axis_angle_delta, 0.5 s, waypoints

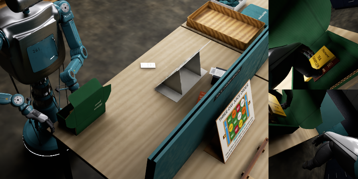R 460 -299 930, 26 -9 -96, 91 37 21, 77, tips 15 1 124, 21 93 125, 4 93 125. L 458 -32 878, 0 0 -100, -100 1 0, 53, tips 15 -11 124, 21 -78 125, 4 -78 125. Base. Camera 1433 -819 2300, -42 57 -71, 78 63 4

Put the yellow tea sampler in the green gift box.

right position: 0.0 0.0 0.0; gripper: 7.7; thumb: 0.0 0.0 0.0; index: 0.0 0.0 0.0; middle: 0.0 0.0 0.0
left position: -0.1 -0.1 -4.9; rotation: -0.73 -0.07 -0.68 0.3; gripper: 3.8; thumb: 0.0 -1.1 -0.1; index: 0.0 0.6 -0.1; middle: 0.0 0.6 -0.1
base: 0.0 0.0 0.0
